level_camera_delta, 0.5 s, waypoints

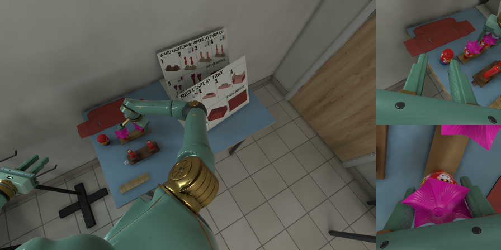R -222 935 406, 1 100 1, -86 0 52, 60. L -516 698 167, 18 54 82, 98 0 -21, 30. Base. Camera 997, 3 91 41, 100 -3 0

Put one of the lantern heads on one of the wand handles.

R510413481500487500490 L500500500 B500500500
